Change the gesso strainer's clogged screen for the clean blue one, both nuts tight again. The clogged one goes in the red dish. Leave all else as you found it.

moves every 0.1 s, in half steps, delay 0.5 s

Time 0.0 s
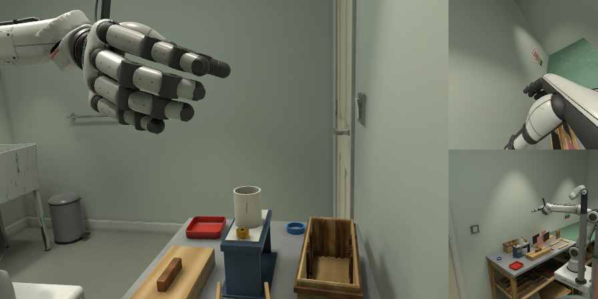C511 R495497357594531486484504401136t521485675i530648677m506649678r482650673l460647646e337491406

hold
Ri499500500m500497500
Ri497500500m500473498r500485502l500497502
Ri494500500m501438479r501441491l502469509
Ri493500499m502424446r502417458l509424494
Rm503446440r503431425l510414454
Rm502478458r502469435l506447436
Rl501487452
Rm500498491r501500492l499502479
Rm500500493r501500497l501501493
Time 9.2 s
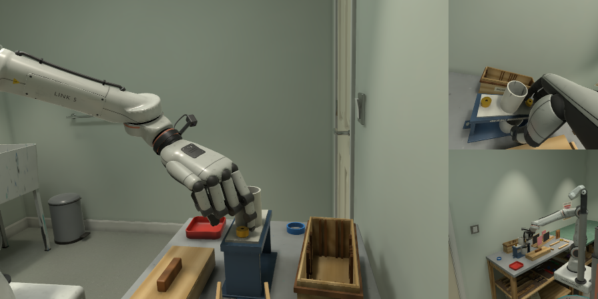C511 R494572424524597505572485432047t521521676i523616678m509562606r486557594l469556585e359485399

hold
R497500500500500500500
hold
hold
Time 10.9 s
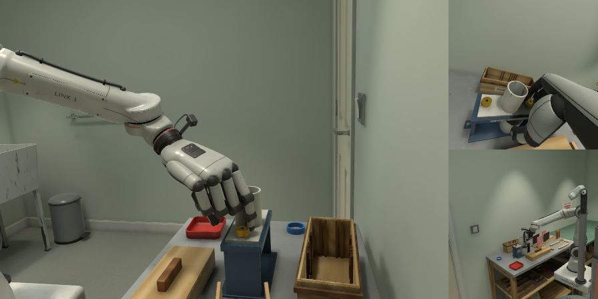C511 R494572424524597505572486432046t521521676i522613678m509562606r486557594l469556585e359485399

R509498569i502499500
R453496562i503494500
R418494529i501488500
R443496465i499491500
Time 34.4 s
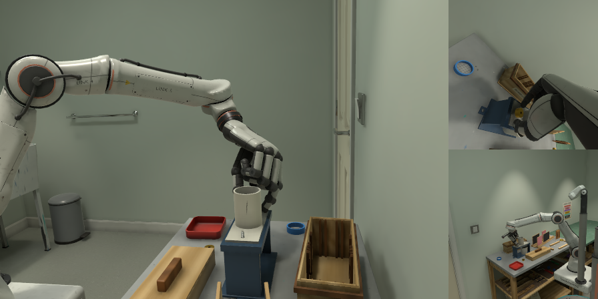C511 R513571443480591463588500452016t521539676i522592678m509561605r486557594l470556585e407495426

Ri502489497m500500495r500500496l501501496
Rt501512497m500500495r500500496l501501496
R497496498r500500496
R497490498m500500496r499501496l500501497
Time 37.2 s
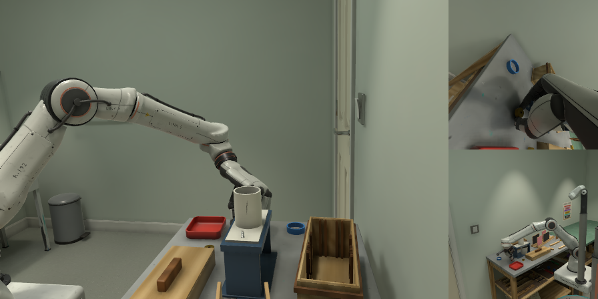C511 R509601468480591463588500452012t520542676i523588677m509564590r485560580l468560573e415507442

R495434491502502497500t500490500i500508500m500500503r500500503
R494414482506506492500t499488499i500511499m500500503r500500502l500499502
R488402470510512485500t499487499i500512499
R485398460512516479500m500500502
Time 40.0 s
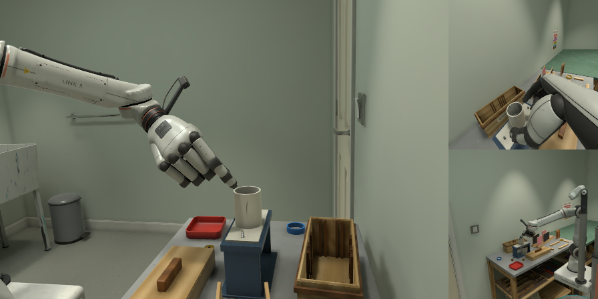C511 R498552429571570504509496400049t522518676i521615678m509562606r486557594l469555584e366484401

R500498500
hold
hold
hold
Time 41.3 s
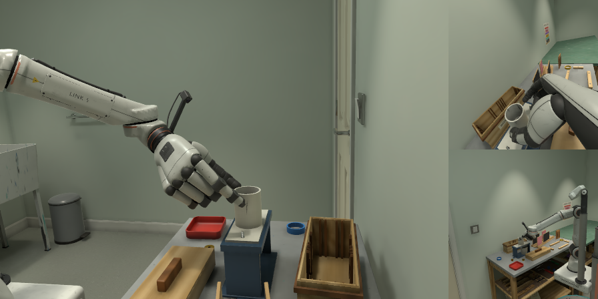C511 R504560426576565502502500400048t521519676i521614678m509562606r486557594l469555584e372484406

Rt500507500i500491500m500500501r500500501
hold
Rt500506499m500501499r500500499l500500499
Rt501512498i501489498m500500495r500500496l500501497
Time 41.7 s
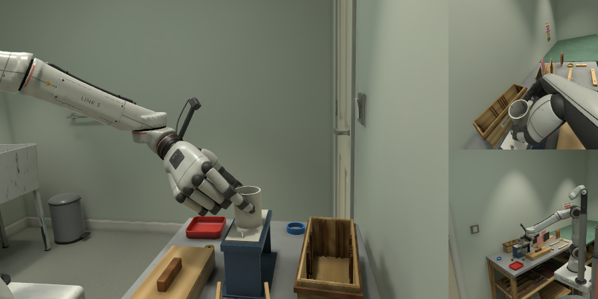C511 R508563427576564502502500400039t521525676i521609678m509562605r486557593l470555584e375484408

Rt501517497i502484497l501501496
Rm500500495r500500496l501501496
R498488499t502518497i502482497m500500496r500500496l501501496
R498478499m500500496r500501496
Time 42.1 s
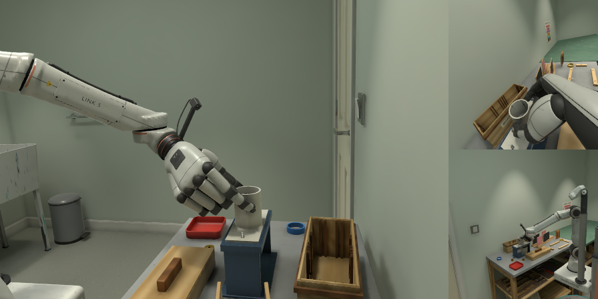C511 R508563427576564502502500400033t521529677i521604678m509562605r486557594l470555584e375484408

R498468499m500500496r500501496l500501497
R503466502i502482496m500500496r500501496l500501497
R523466516m500500496r500501496l500501497
R545470533m500500496r500501496l500501497
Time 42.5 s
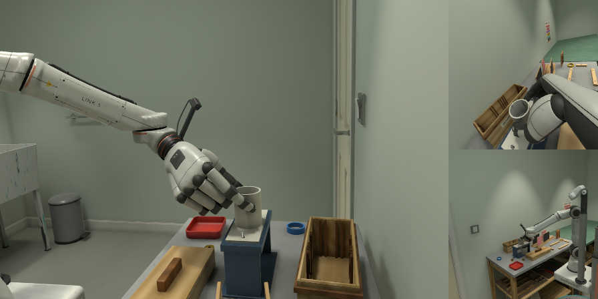C511 R508562427576564502502500400031t521530676i522603678m509562599r486557588l470557579e375484408

R564478551
R573486563m500501497r499502498l500501498
R574498571
R571506574
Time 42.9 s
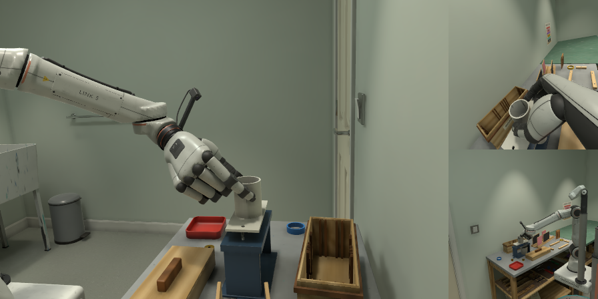C511 R510555428576564502502500400031t521530676i522603678m509562593r486558583l470558575e375484408

R568512575m500501499r500502499
R571516571
R576518562
R584518551
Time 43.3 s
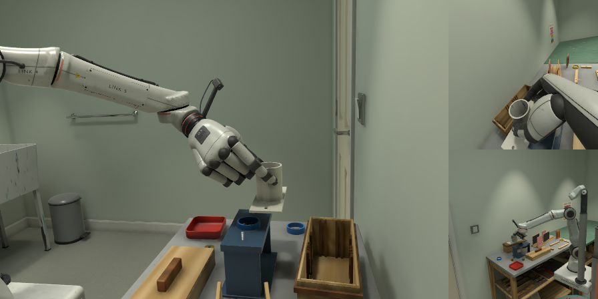C511 R525553441576565501502500400031t521530677i522603678m509563590r486560580l469559573e390488418

R590522535
R589532522
R577552512
R563572507
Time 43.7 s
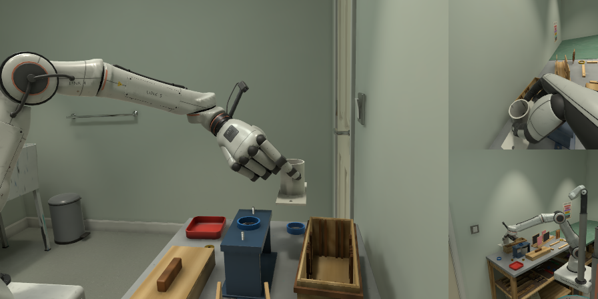C511 R541556457576565501502500400032t521530677i522603678m509564589r486561580l469559572e407497431

R544586502
R527590498
R512582497
R504570498
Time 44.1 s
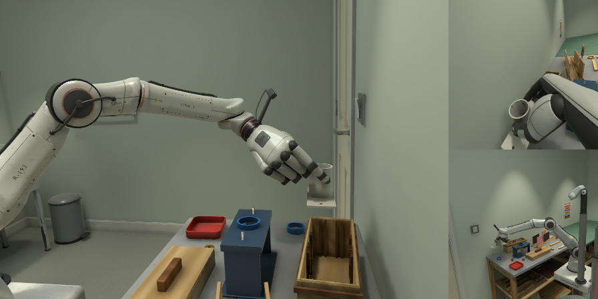C511 R560565463575566501502500400032t521530677i522603678m509564589r486561580l469559572e423511439

R500548497
R497530498t501514498i501487498
R497510498t500505499i500496499
Rt500499500i500501500
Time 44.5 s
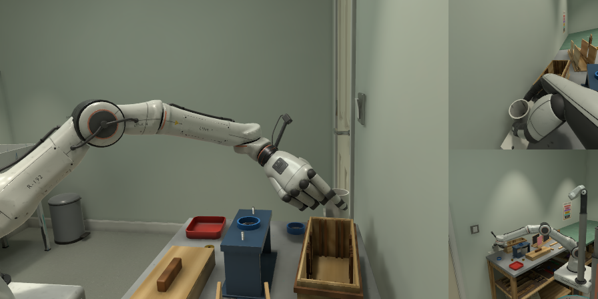C511 R568584464576565501502500400032t521530677i522603678m509564589r486561580l469559572e430520442

Ri500501500
Rt499498500i500501500
Rt499498500i500502500
Rt499494500i500505500m500499503r500499502l500499502
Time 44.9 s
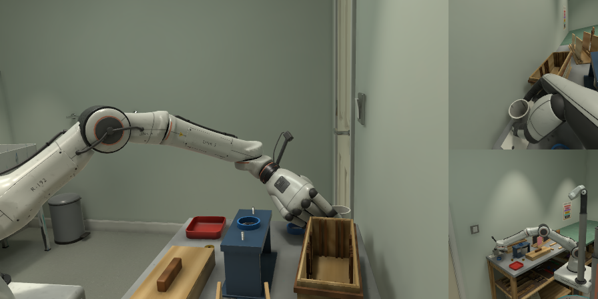C511 R568591464577564502502500400032t522530677i521603678m509564589r486561580l469559572e432522443

Rt500493500i500507500m500499508r500500505
Ri500505500m500497511r500497508l501497507
R494492498m500498510r500499504l501499504
R484482498m500500508r500496506l501498507
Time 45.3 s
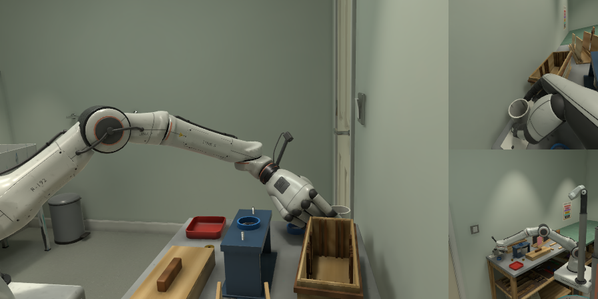C511 R568592464576564502502500400036t521527677i521606678m509564589r486561580l469559572e432523443

R471466498m500501505r500498507l501499506
R455448495m500501503
R442436490r500500503
R429426480500502500500l500500501
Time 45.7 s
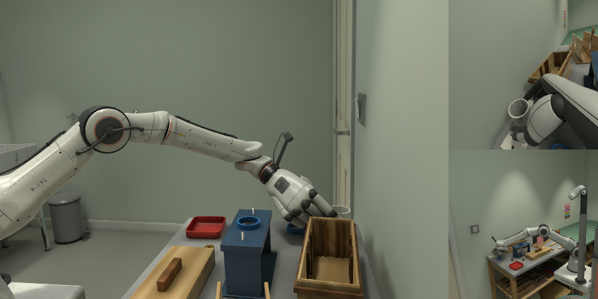C511 R568591464576565502502500400044t521521677i521612678m509561600r486559587l469557578e431522443

R422424466500506500500
R419430454500508500500
R417442447498510499500
R413458446500514497500
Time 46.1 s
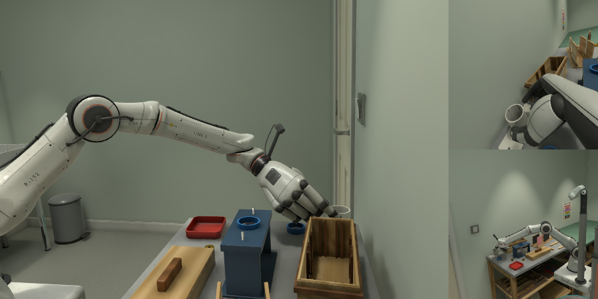C511 R559582463577564502503500400045t521521677i521612678m509562605r486557593l470556584e424512440

R407474444500518497500
R406492441500520497500
R406504436498520496500t500504500i500496500
R408512432498518496500t500505500
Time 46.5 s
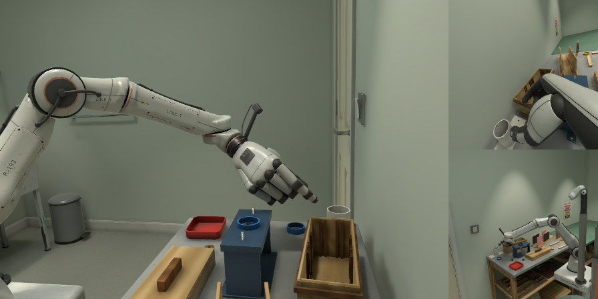C511 R542567454578563499498500400045t521521677i521612678m509562605r486557593l469555584e409498432

R419516431500516497500t500502500i500499500
R434520435500514500500t500503500i500497500
R456522450499510502500t500501500i500499500
R483526474
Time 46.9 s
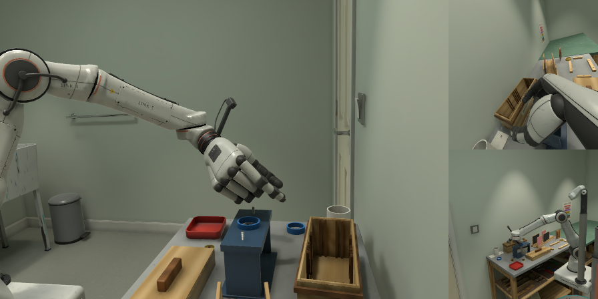C511 R522564441579560489486500401044t521521677i521611678m509562605r486557593l469555584e396491424

R497526490
R502516497
hold
hold
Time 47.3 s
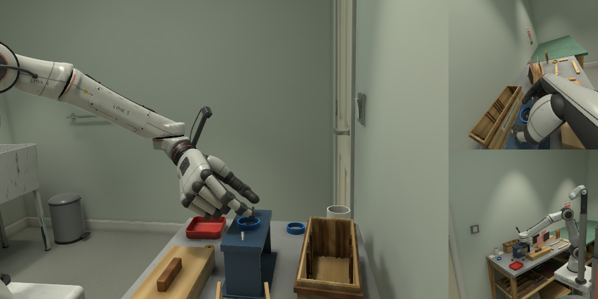C511 R508568428579559483478500402038t521525677i521607678m509562605r486557593l469555584e388487418

hold
hold
hold
R498502496501500498500
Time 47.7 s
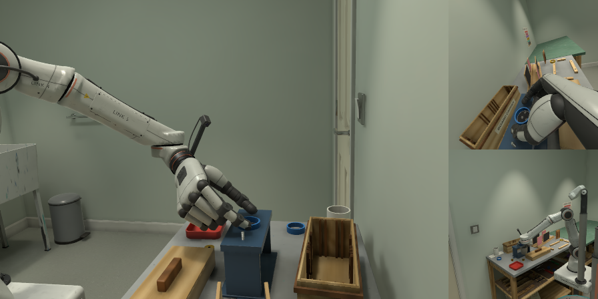C511 R508572427579559481477500403038t521525677i521608678m509562605r486557593l469555584e390488419

R497506495
R498506496
R500506497
R498506499
R497506498
R497508498t499499500
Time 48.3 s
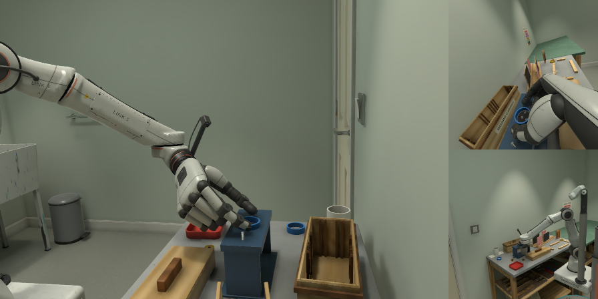C511 R508572427579559482477500403038t521525677i521608678m509562605r486557593l469555584e390488419

R498498499t499505500i499496500
Rt499511500i499490500
R500498497t499512500i500488500
Rt499501500i500498500
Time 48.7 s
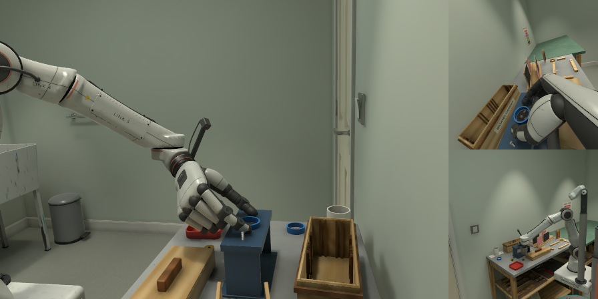C511 R508574427579558482477500403038t522525677i522608678m509562605r486557593l469555584e390488419

Rt499502499i500497499m500500498r500501498l501500498
Rm500500496r500501496l501501496
Rt500508499i501493499m500500495r500500496
Rt500509499i500492499m500500495r500500496l501501496
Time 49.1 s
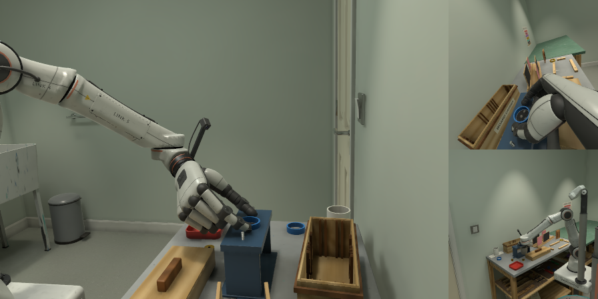C511 R508573427579559481477500403027t522533677i522600678m509562605r486557593l469555584e390488419

Rm500500496r500500496l501501497
Rm500500496r500500496l501501497
Rm500500496r500501496l500501497
Rm500500496r499501496l500501497
Rm500500496r499501496l500501497
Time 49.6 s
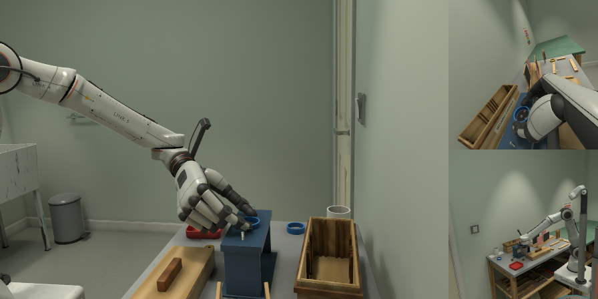C511 R508573427579559482477500403026t522533677i522599678m509562600r486557589l470556581e390488419

R498498499m500500496r499501497l500501497
R498492499
R497486498m500502498r500502498l500501498
R496478499
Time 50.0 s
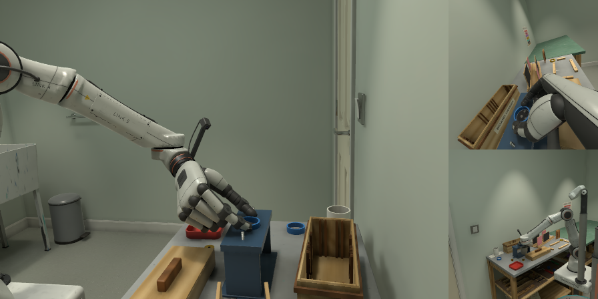C511 R508573427579559482477500403026t522533677i521599678m509562595r486558585l470558576e390488419

R487476510499496502500
R471474533499490504500m500500499r500502499
R453478557499482507500
R443492572500476510500
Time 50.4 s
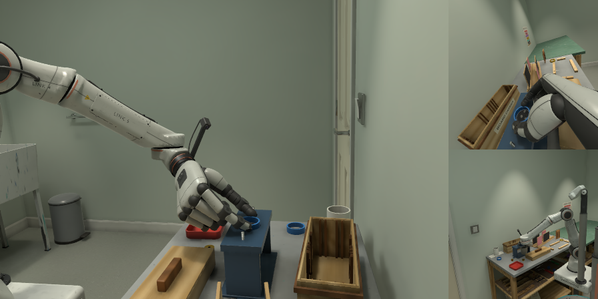C511 R508573427579559481477500403026t522533677i521599678m509562591r486559581l469559573e390488419

R444510581498470512500
R454530581499466514500
R465546580500464516500
R472558580500464516500
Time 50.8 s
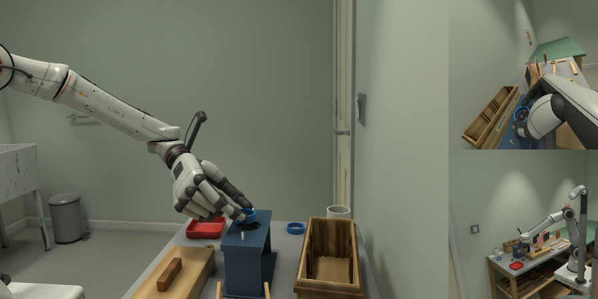C511 R503568432578561485482499402027t522534677i521599678m509564589r486561579l469560572e384486416

R477560581499464514500
R477554587499464514500
R475544590500468516500t500506499i501495499r499500500
R473534589502472514500t500504499i501496499
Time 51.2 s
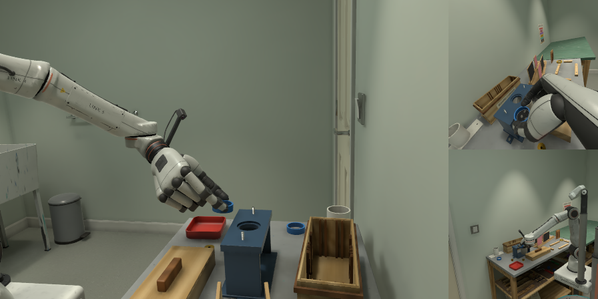C511 R493572451574568502505497400026t522534677i521599678m509564589r486561579l469560572e379485415

R477524574500478510500t499498501i499501501m500498517r500496515l501496513
R487514538501486506500t499497501i499502501m500498516r500496514l501496512
Ri499503501m499500513r500498511l501497510
Rm499501503r500500503
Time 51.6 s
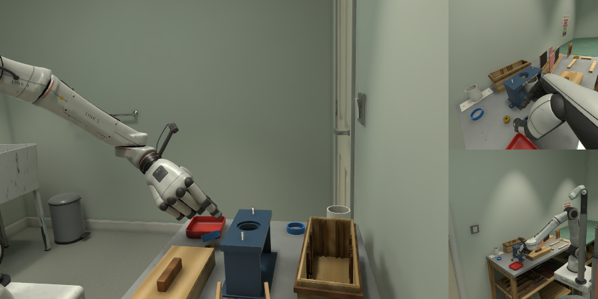C511 R487585470564575518530497405016t522541676i522592677m509564589r486561579l469560572e381486420

R498498499500500500500
R498496499t500499500m500500501
R500488497
R502480491499494502500t500495500i500505500
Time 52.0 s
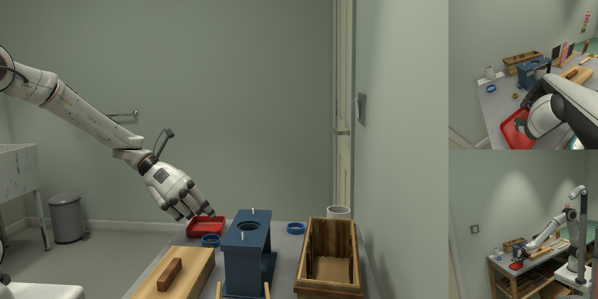C511 R483590483557578525541499409015t521540676i521592678m509561603r486557592l469556583e382487423

R504478482495486503500t500490500i500510500
R505482474492478507500t500486500i500513500m499500500
R506486469491470508500i500510500
R506488469490468510500m500501500
